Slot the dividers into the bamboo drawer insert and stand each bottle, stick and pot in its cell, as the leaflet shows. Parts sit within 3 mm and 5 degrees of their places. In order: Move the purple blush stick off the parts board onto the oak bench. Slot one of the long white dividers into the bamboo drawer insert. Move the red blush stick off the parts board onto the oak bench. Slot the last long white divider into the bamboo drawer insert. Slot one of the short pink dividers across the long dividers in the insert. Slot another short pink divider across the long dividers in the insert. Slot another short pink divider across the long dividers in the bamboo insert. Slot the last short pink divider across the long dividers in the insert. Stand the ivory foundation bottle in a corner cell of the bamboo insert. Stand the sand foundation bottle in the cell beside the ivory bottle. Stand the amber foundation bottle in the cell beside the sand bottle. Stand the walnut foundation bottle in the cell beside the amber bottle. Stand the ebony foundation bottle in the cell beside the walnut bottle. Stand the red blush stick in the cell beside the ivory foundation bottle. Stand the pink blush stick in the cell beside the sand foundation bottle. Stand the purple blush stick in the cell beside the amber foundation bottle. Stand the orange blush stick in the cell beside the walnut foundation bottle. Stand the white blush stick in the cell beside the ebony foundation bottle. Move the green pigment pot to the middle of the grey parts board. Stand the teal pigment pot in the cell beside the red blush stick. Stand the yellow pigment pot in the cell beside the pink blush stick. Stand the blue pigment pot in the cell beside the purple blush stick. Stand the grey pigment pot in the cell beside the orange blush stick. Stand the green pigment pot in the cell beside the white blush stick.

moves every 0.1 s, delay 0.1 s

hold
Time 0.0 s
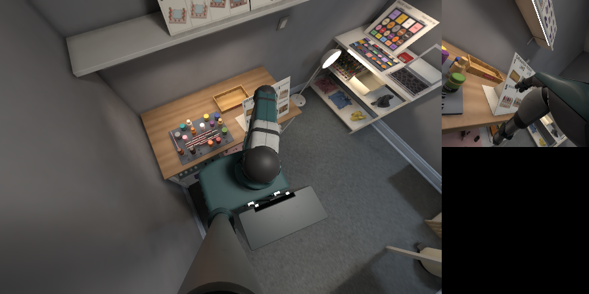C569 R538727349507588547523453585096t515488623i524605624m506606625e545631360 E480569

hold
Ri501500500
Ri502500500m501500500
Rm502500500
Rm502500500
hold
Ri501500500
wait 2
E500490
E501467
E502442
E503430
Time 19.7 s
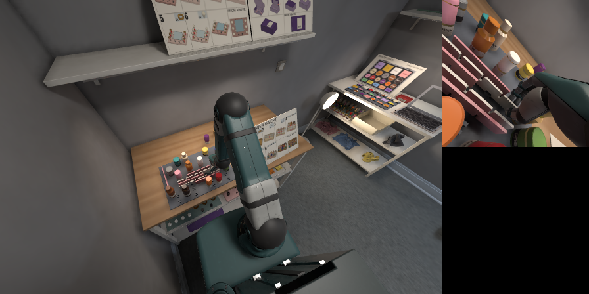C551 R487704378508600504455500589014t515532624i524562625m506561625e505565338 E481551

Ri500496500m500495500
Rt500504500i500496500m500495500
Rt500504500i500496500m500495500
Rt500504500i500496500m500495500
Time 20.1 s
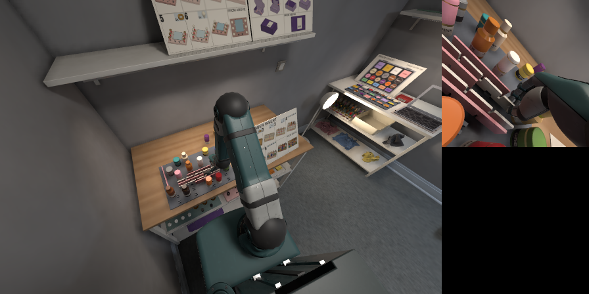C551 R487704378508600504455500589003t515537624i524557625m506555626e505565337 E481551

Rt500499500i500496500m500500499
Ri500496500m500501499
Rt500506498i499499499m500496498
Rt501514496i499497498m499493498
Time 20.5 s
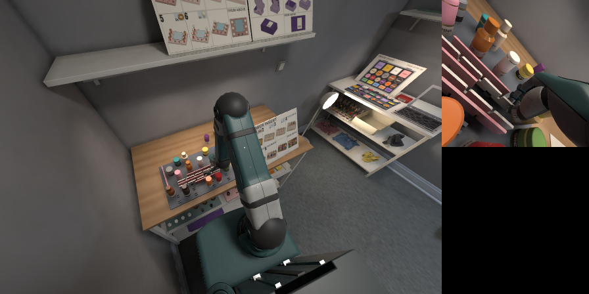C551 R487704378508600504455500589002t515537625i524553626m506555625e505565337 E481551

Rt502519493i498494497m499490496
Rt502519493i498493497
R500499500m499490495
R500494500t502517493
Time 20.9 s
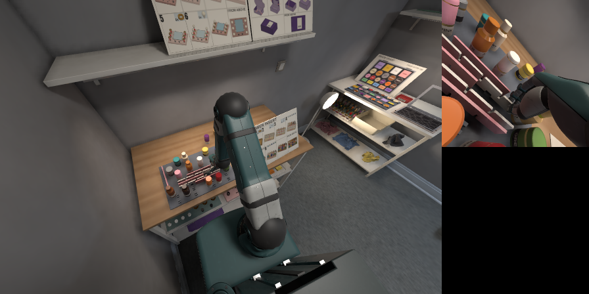C551 R487704378508600504455500589000t515540624i523554625m506553626e505565337 E481551

R500488500
R500483499
R500481500
R500484500
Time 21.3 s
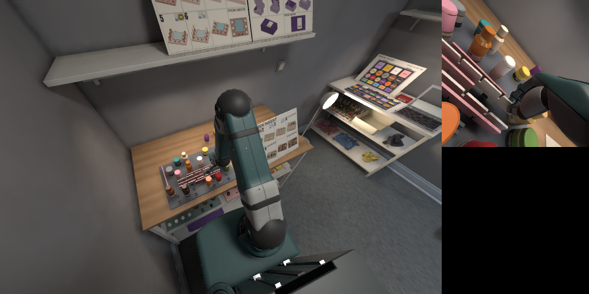C551 R487699378508600504455500589000t515540624i523554625m506553625e506561334 E481551

R500488500
R500492500
R500496500
R500498500
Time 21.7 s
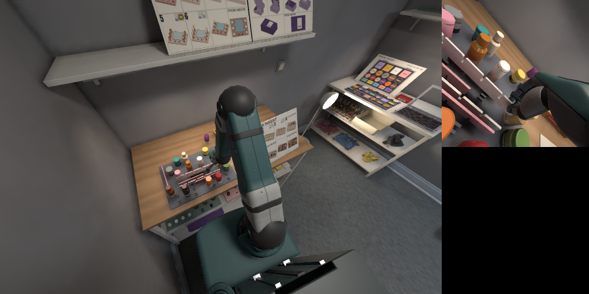C551 R487694378508600504455500589000t515540624i523554625m506553625e507556331 E481551

hold
hold
hold
R499489500
R499477500
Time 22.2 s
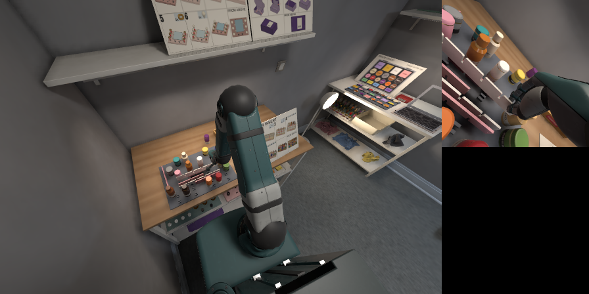C551 R487694378508600504455500589000t515540624i523554625m506553625e508556330 E481551

R499464501
R497455502500499500500
R494451505t501516494m500490495
R491451508500499500500
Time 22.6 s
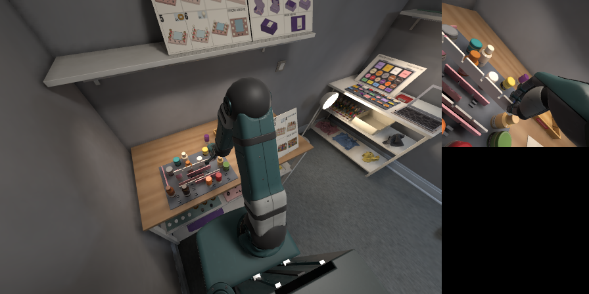C551 R486677379508600504454500589000t515540624i523554625m506553625e511546319 E481551

R488452511501498501500
R486453513
R485454515501498501500
R484454516501498501500
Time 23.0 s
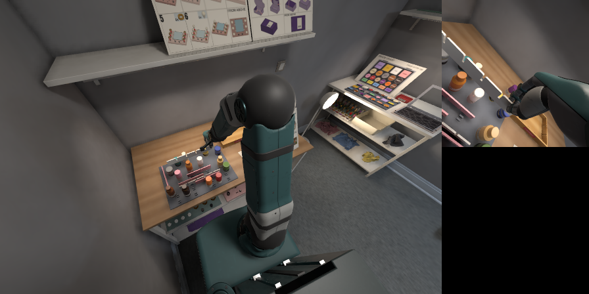C551 R481656384507600506452498588000t515540624i523554625m507553625e516538305 E481551

R483455516501498501500
R483455515501498501500
R484455515501498501500
R484454515502498501500
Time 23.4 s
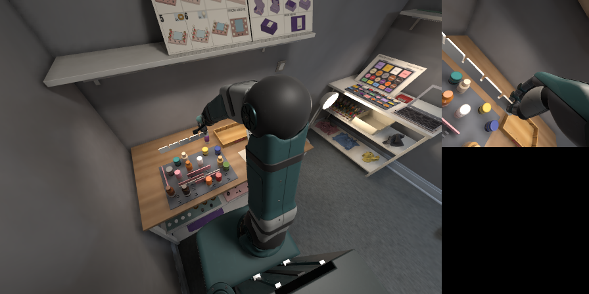C551 R474636391506600508450496586000t515540624i523554625m507553625e518535297 E481551

R484455515
R485459514501499501500
R488468511501499501500
R491479507
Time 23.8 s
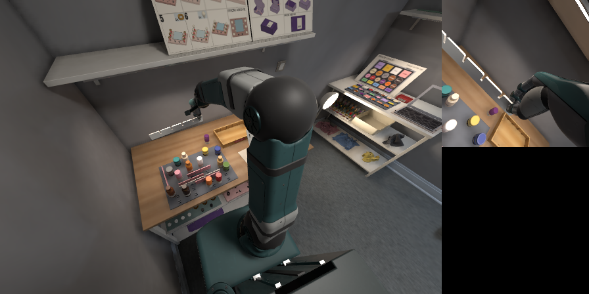C551 R468617397505599510448494585000t515540624i523554625m507553625e519534295 E481551

R495489503
hold
R500500500m498489494
hold
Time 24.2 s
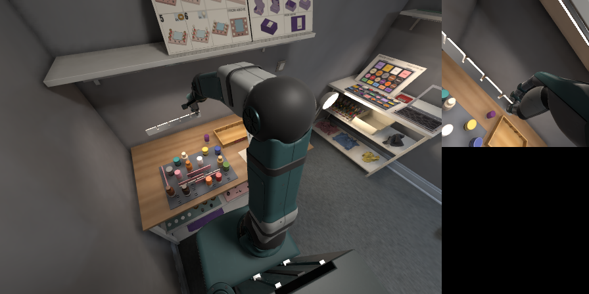C551 R467613398504599510448494585000t515540624i523554625m507553625e518534295 E481551

hold
B499500496
B497500488
B496500479
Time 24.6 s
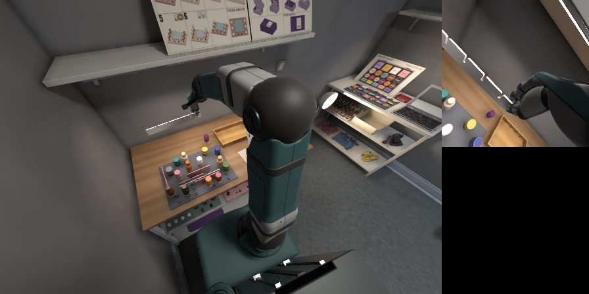C551 R467613398504599510448494585000t515539624i523554625m507552625e518534295 E481551

B494500471
R500500501 B492500463
B490500455
B489501448
